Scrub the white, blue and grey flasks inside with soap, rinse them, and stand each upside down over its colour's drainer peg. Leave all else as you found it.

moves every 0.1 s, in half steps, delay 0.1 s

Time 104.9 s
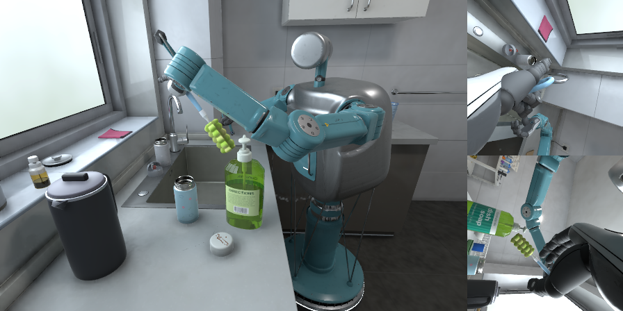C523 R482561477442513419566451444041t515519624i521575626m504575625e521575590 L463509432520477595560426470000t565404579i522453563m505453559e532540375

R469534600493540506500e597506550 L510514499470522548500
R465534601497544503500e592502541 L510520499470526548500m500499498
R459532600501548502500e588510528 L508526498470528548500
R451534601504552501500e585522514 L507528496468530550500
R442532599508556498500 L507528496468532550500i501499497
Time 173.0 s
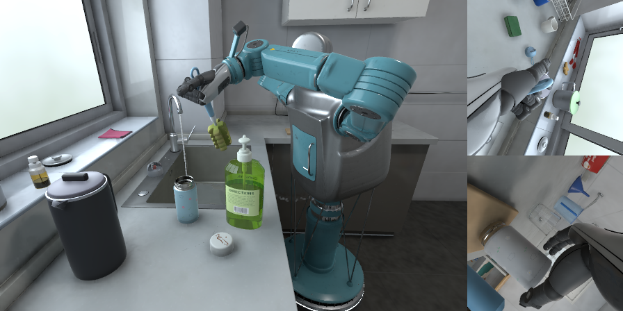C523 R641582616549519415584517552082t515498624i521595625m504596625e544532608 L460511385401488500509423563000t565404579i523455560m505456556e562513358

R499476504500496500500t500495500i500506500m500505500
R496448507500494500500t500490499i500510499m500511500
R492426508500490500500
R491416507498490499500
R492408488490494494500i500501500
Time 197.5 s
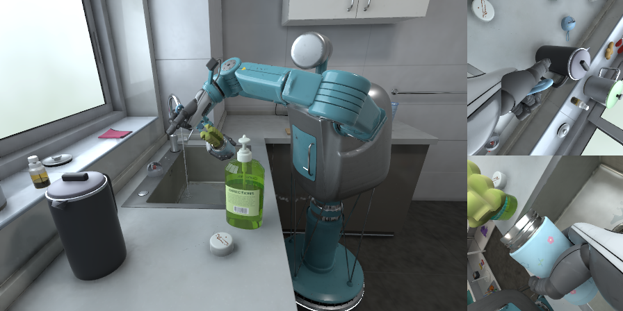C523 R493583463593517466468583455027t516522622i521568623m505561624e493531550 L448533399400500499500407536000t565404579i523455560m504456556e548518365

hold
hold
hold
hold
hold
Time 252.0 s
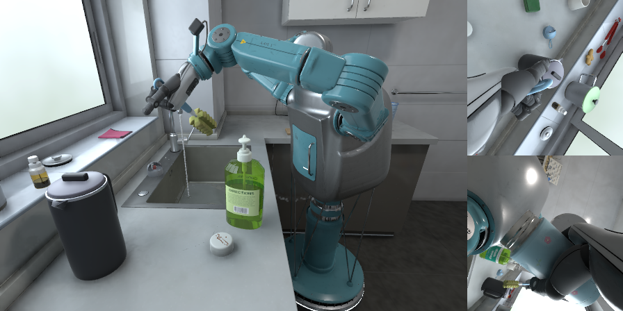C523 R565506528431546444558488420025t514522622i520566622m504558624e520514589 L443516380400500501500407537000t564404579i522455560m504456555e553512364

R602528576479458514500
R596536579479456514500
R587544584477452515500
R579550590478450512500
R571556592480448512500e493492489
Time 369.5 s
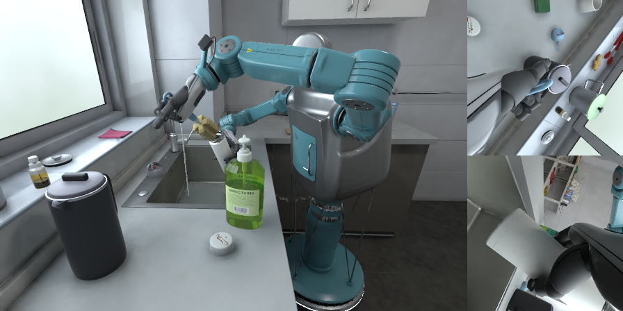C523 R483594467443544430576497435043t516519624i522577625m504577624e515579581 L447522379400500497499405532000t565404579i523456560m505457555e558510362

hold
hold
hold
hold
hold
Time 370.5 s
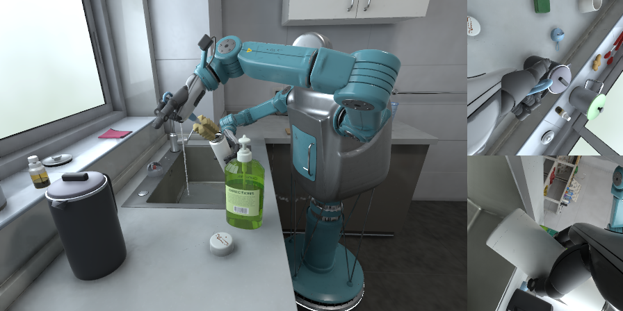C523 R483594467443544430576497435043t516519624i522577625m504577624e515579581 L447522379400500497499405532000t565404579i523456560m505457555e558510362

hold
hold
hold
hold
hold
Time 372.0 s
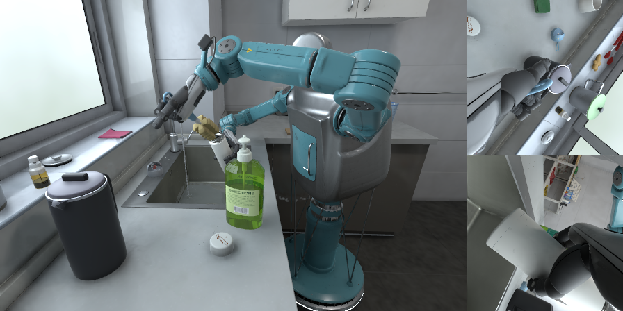C523 R483594467443544430576497435043t516519624i522577625m504577624e515579581 L447522379400500497499405532000t565404579i523456560m505457555e558510362

hold
hold
hold
hold
hold
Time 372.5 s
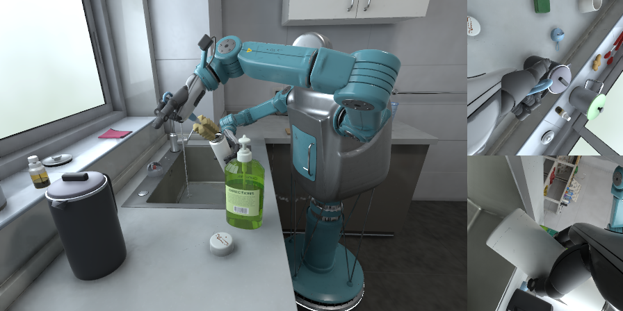C523 R483594467443544430576497435043t516519624i522577625m504577624e515579581 L447522379400500497499405532000t565404579i523456560m505457555e558510362

hold
hold
Ri498474493m501488496
hold
hold
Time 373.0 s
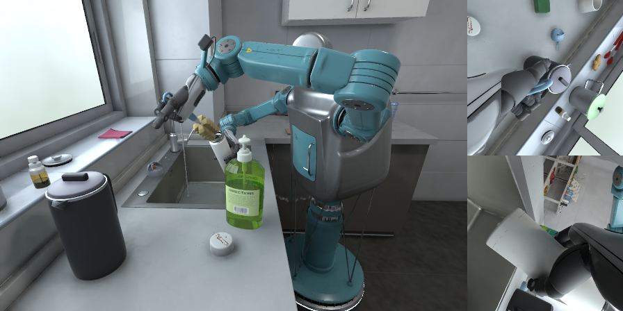C523 R483594467443544430576497435043t516519624i522577625m505577624e515579581 L447522379400500497499405532000t565404579i523456560m505457555e558510362

hold
hold
hold
hold
hold
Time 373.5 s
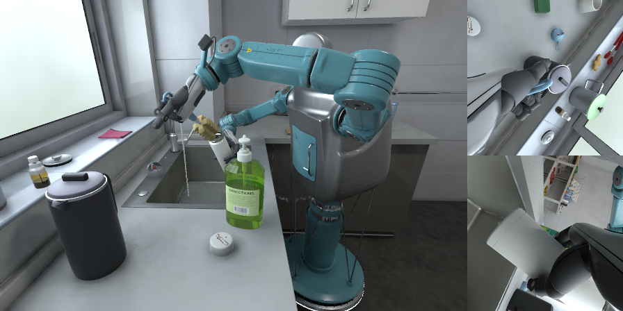C523 R483594467443544430576497435043t516519624i521577625m505577624e515579581 L447522379400500497499405532000t565404579i523456560m505457555e558510362

hold
hold
hold
hold
hold
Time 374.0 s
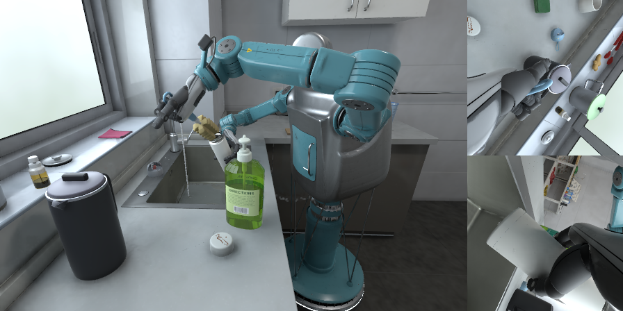C523 R483594467443544430576497435043t516519624i521577625m505577624e515579581 L447522379400500497499405532000t565404579i523456560m505457555e558510362

hold
hold
hold
hold
hold
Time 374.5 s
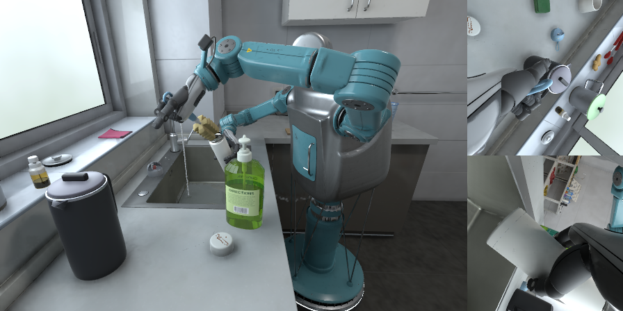C523 R483594467443544430576497435043t516519624i521577625m505577624e515579581 L447522379400500497499405532000t565404579i523456560m505457555e558510362

Rt502535489i499475494m500488497
hold
hold
hold
hold
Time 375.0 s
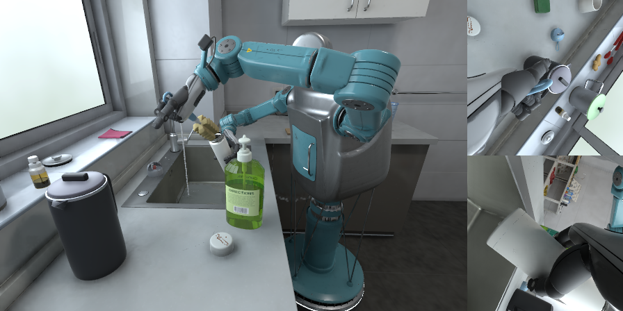C523 R483594467443544430576497435043t515519624i521577625m505577624e515579581 L447522379400500497499405532000t565404579i523456560m505457555e558510362

hold
hold
hold
hold
hold
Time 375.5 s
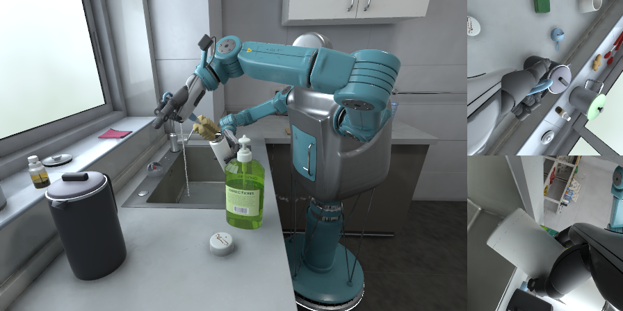C523 R483594467443544430576497435043t515519624i521577625m505577624e515579581 L447522379400500497499405532000t565404579i523456560m505457555e558510362

hold
hold
hold
hold
hold
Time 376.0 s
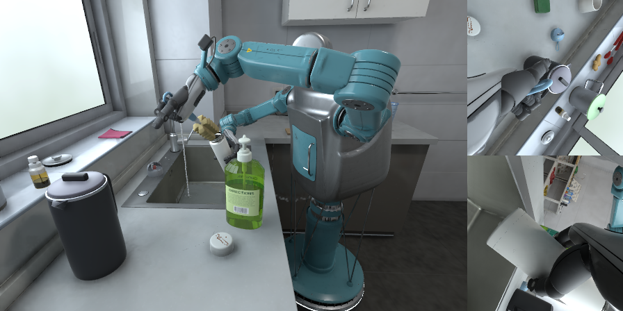C523 R483594467443544430576497435043t515519624i521577625m505577624e515579581 L447522379400500497499405532000t565404579i523456560m505457555e558510362

R502500501499500498500
R502500501500502492500
R502498501502506485500
hold
hold
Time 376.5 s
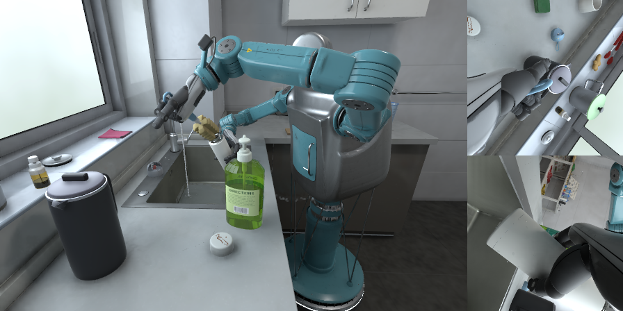C523 R483594467444547432575492434043t515519624i521577625m505577624e515579581 L447522379400500497499405532000t565404579i523456560m505457555e558510362

hold
R500500500
hold
hold
hold
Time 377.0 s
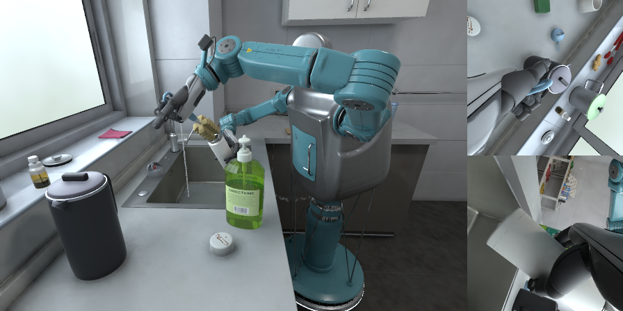C523 R483594467444548432574492433043t515519624i521577625m505577624e514579581 L447522379400500497499405532000t565404579i523456560m505457555e558510362

hold
hold
hold
hold
hold
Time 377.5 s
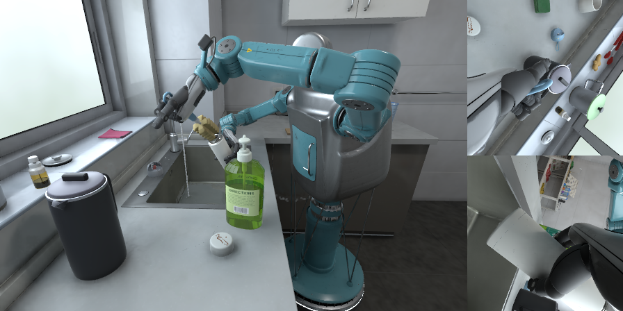C523 R483594467444548432574492433043t515519624i521577625m505577624e514579581 L447522379400500497499405532000t565404579i523456560m505457555e558510362

hold
hold
hold
hold
hold
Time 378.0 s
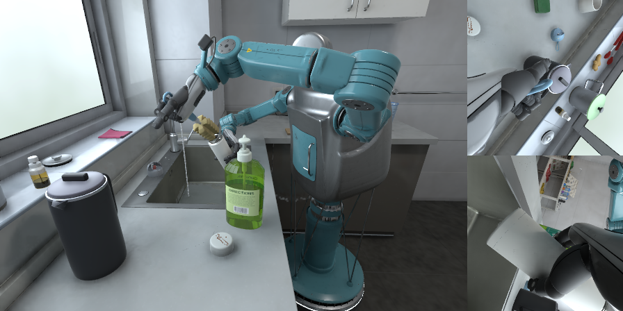C523 R483594467444548432574492433043t515519624i521577625m505577624e514579581 L447522379400500497499405532000t565404579i523456560m505457555e558510362

hold
hold
hold
hold
hold
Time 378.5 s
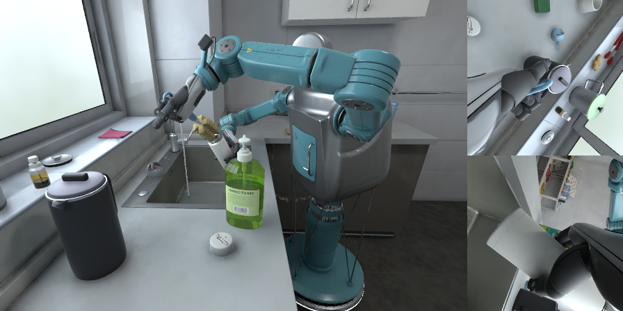C523 R483594467444548432574492433043t515519624i521577625m505577624e514579581 L447522379400500497499405532000t565404579i523456560m505457555e558510362

hold
hold
hold
hold
hold
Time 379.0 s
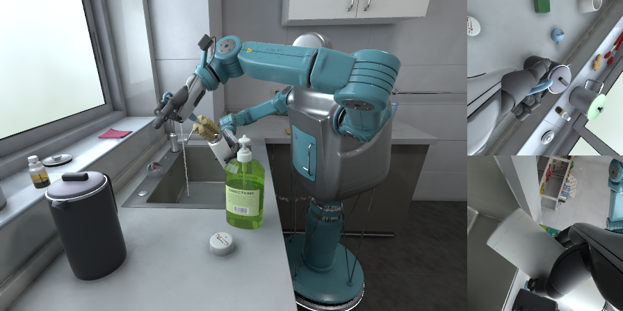C523 R483594467444548432574492433043t515519624i521577625m505577624e514579581 L447522379400500497499405532000t565404579i523456560m505457555e558510362

hold
hold
hold
hold
hold
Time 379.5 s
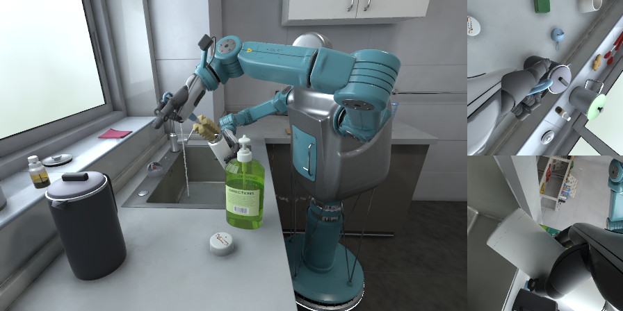C523 R483594467444548432574492433043t515519624i521577625m505577624e514579581 L447522379400500497499405532000t565404579i523456560m505457555e558510362

hold
hold
hold
hold
hold
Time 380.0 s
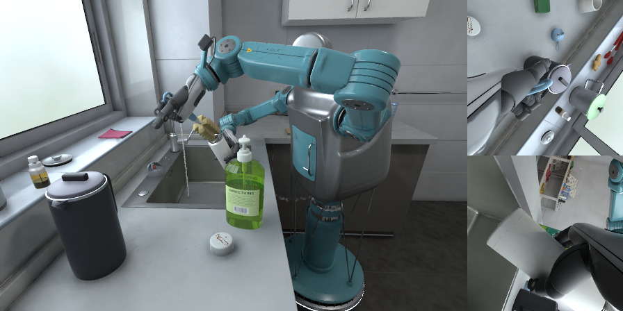C523 R483594467444548432574492433043t515519624i521577625m505577624e514579581 L447522379400500497499405532000t565404579i523456560m505457555e558510362

hold
hold
hold
hold
hold
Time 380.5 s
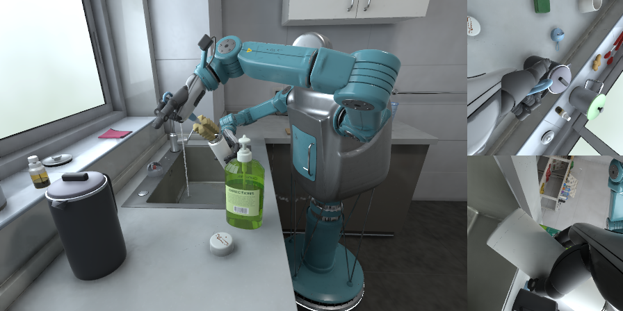C523 R483594467444548432574492433043t515519624i521577625m505577624e514579581 L447522379400500497499405532000t565404579i523456560m505457555e558510362

hold
hold
hold
hold
hold
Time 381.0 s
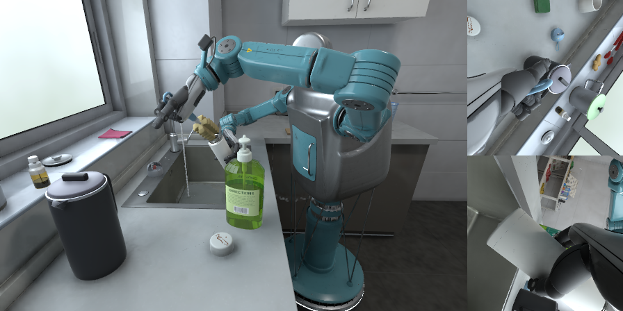C523 R483594467444548432574492433043t515519624i521577625m505577624e514579581 L447522379400500497499405532000t565404579i523456560m505457555e558510362

R498498501507508494500
R494498500515518486500
R490498501523530479500
R486498502528540474500
R482500503529548471500
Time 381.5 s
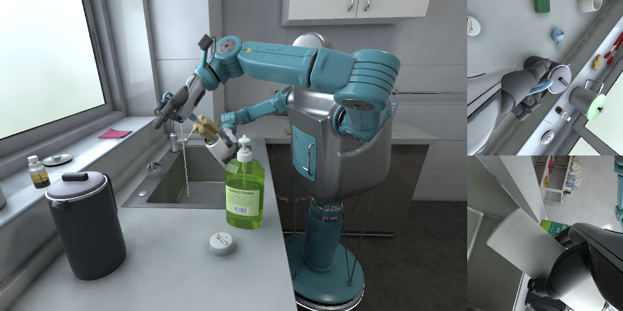C523 R482594468442559444565493424043t515519624i521577625m505577624e511576579 L447522379400500497499405532000t565404579i523456560m505457555e558510362

R481502505530552473500
R481506505530556475500
R481510505529556477500
R480518503528558480500
R478524504529558484500
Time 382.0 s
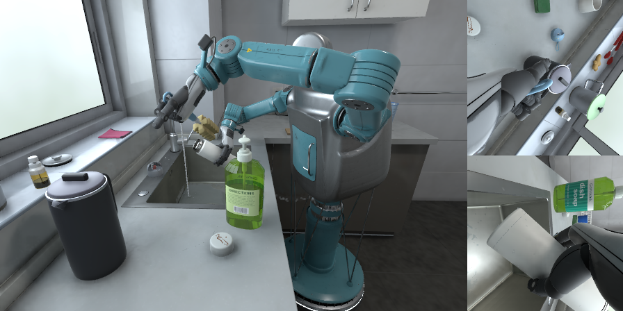C523 R476597471443582492522506403043t515519624i521577625m505577624e502575565 L447522379400500497499405532000t565404579i523456560m505457555e558510362

R477530506528560490500
R475538507528560495500
R473548507525562499500
R467556509524562506500
R464564512524560512500
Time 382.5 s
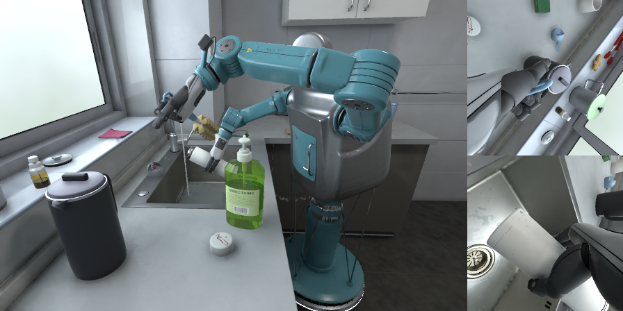C523 R470606475460582541470530410043t515519624i521577625m505577624e497575546 L447522379400500497499405532000t565404579i523456560m505457555e558510362

R461570515521558517500
R456578520519558524500e512520445
R452584528519556530500
R446588538516554535500
R442590547512550536500t505533490m499490497
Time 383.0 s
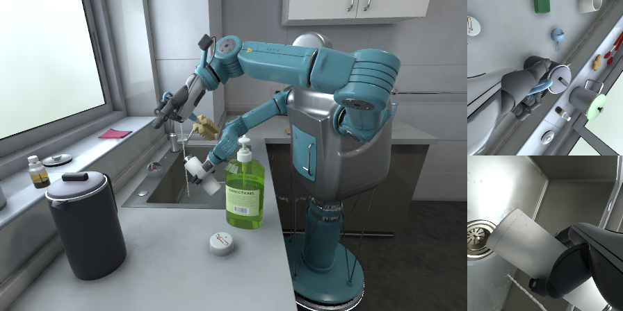C523 R459624481478565572422533447040t514521623i521576625m505575624e499580530 L447522379400500497499405532000t565404579i523456560m505457555e558510362

R446578554510538535500
R454562558505526528500
R461536561502514516500
R465514561
R470504558
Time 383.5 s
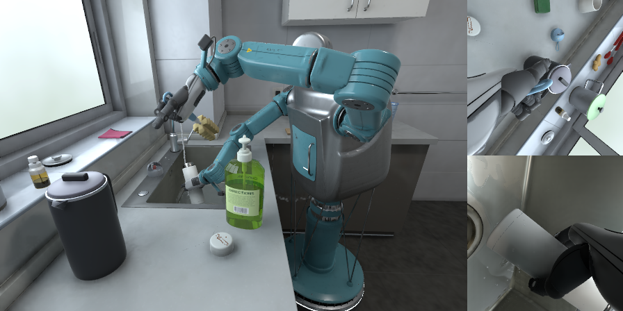C523 R447641495488555583403513478040t515521623i521576625m504575624e504587523 L447522379400500497499405532000t565404579i523456560m505457555e558510362

R476502548
R487500528498498501500
hold
R501500502
hold
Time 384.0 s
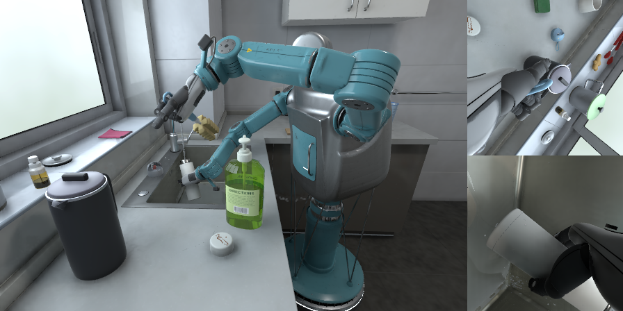C523 R441641505487555582404512477040t515521623i521576625m504575624e503587532 L447522379400500497499405532000t565404579i523456560m505457555e558510362

hold
hold
hold
hold
hold
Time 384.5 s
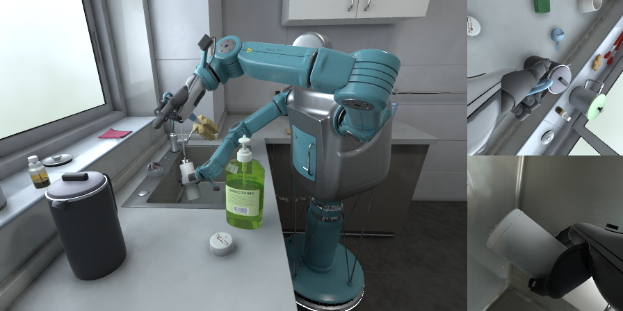C523 R441642505487555582404512477040t515521623i521576625m504575624e503587532 L447522379400500497499405532000t565404579i523456560m505457555e558510362

hold
hold
hold
hold
hold
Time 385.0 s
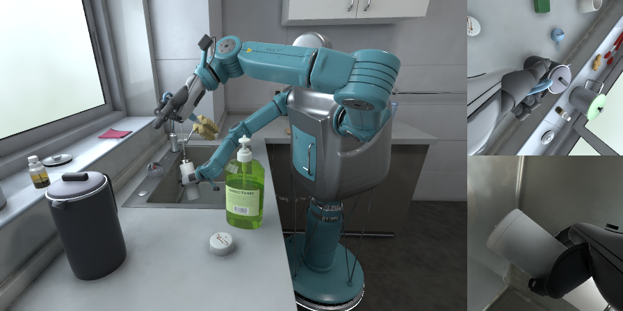C523 R441642505487555582404512477040t515521623i521576625m504575624e503587532 L447522379400500497499405532000t565404579i523456560m505457555e558510362

hold
hold
hold
hold
hold
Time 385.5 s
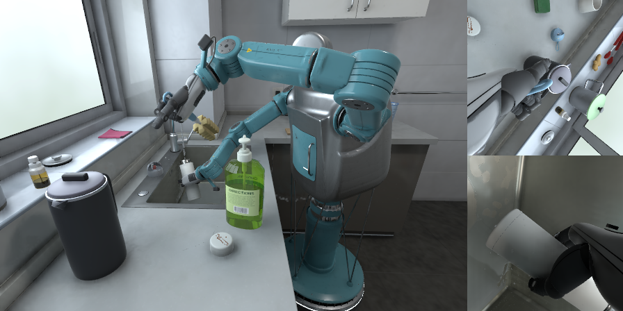C523 R441642505487555582404512477040t515521623i521576625m504575624e503587532 L447522379400500497499405532000t565404579i523456560m505457555e558510362

hold
hold
hold
hold
hold
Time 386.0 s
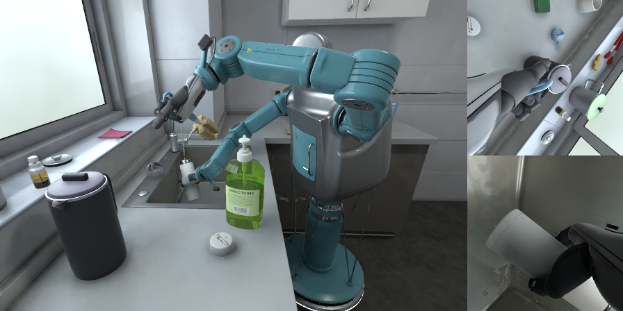C523 R441642505487555582404512477040t515521623i521576625m504575624e503587532 L447522379400500497499405532000t565404579i523456560m505457555e558510362

hold
hold
hold
hold
hold
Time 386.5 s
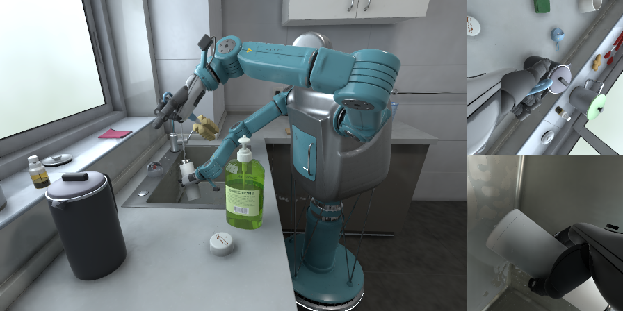C523 R441642505487555582404512477040t515521623i521576625m504575624e503587532 L447522379400500497499405532000t565404579i523456560m505457555e558510362

hold
hold
hold
hold
hold
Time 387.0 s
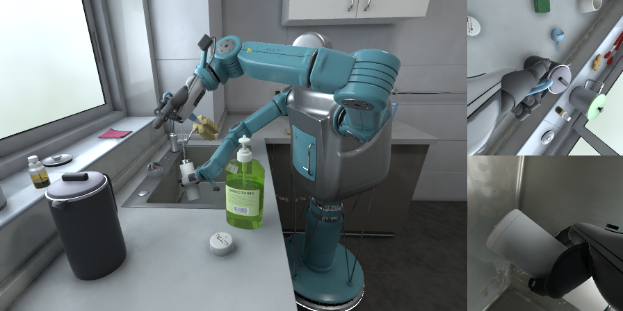C523 R441642505487555582404512477040t515521623i521576625m504575624e503587532 L447522379400500497499405532000t565404579i523456560m505457555e558510362

hold
hold
hold
hold
hold
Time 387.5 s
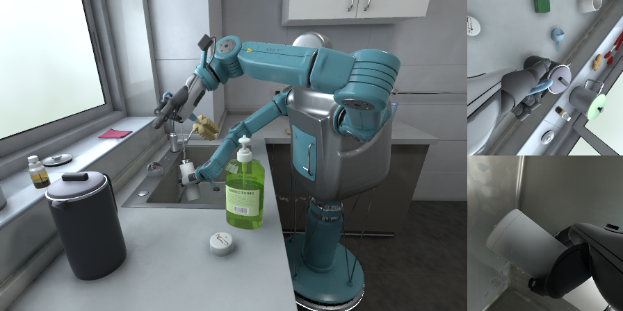C523 R441642505487555582404512477040t515521623i521576625m504575624e503587532 L447522379400500497499405532000t565404579i523456560m505457555e558510362

hold
hold
hold
hold
hold
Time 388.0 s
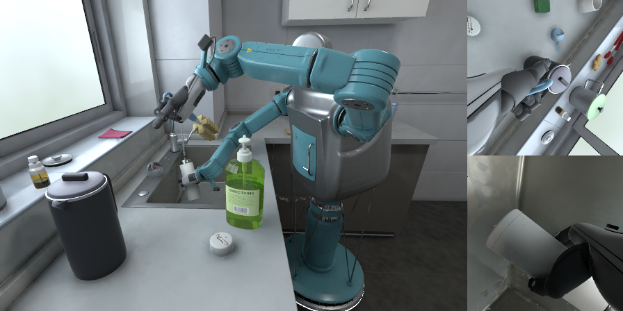C523 R441642505487555582404512477040t515521623i521576625m504575624e503587532 L447522379400500497499405532000t565404579i523456560m505457555e558510362

hold
hold
hold
hold
hold
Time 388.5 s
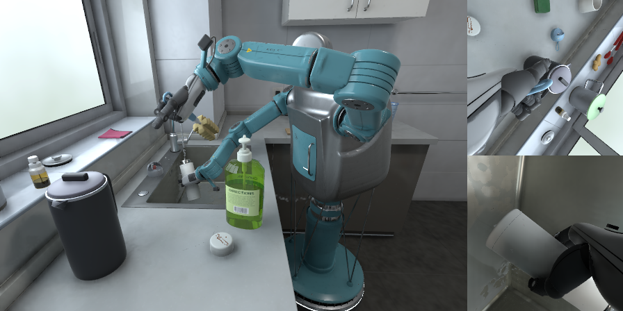C523 R441642505487555582404513477040t515521623i521576625m504575624e503587532 L447522379400500497499405532000t565404579i523456560m505457555e558510362

hold
hold
hold
Rt503533490m501491497
hold
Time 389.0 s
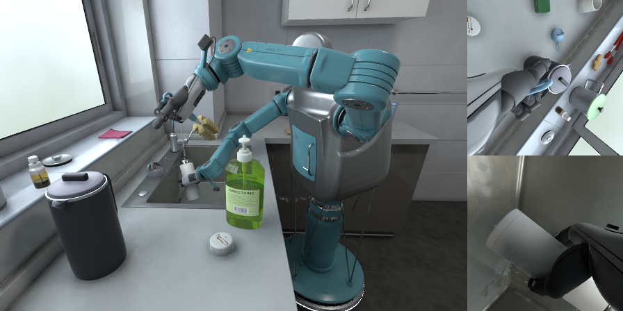C523 R441642505487555582404513477040t515521623i521576625m504575624e503587532 L447522379400500497499405532000t565404579i523456560m505457555e558510362

hold
hold
R501496496e496492495
R511496478e499494482
R519494457497500497500e502498470
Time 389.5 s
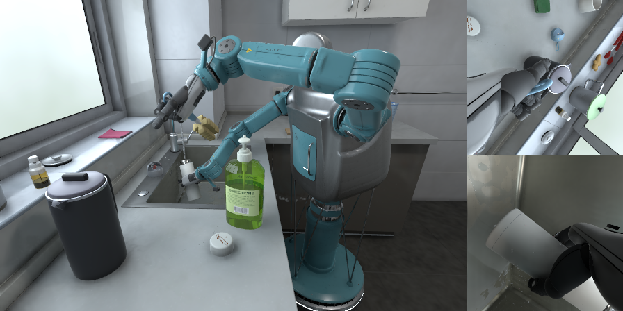C523 R442642505487555582404513477040t515521623i521576625m505575624e503586531 L447522379400500497499405532000t565404579i523456560m505457555e558510362

R530482436484500486500e497494476
R531466423466498474500e491484490
R531450423450496460500e485478512
R529442432438494449500e483480528
R525434441433494446500e485482535
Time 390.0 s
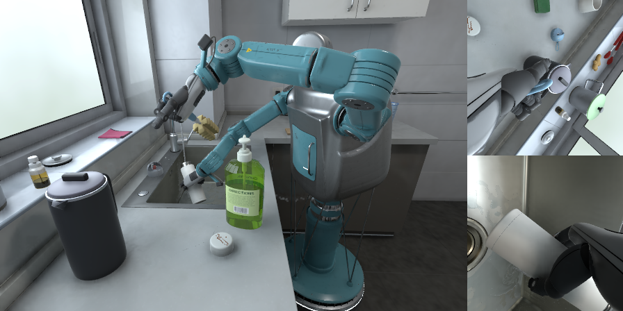C523 R449637488498573568407524472040t515521623i521576625m505575624e502584528 L447522379400500497499405532000t565404579i523456560m505457555e558510362

R526430449431496446500e490486532
R529426455431496446500e495492526
R530426457429496447500e497496519
R528424459431498444500
R531424460431500444500
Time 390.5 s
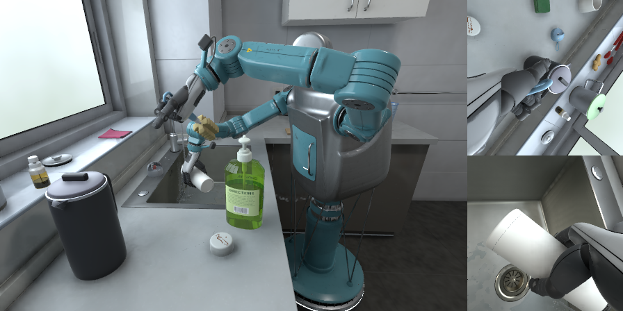C523 R458620473538591517426541446040t514521623i521576625m505575624e499581535 L447522379400500497499405532000t565404579i523456560m505457555e558510362

R534424459431500444500
R534426459433500444500e503508497
R531430462438500447500e504510493
R528438465443500451500e510518485
R524454473454500461500
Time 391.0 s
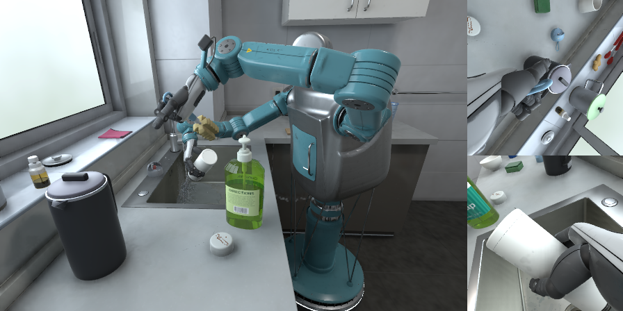C523 R468600460577556470446532422040t513521623i521576624m505575624e501583534 L447522379400500497499405532000t565404579i523456560m505457555e558510362

R518468481467500472500
R510482491483500484500
R501496498497500497500t506532490
R494510508511500509500
R488522516524500520500
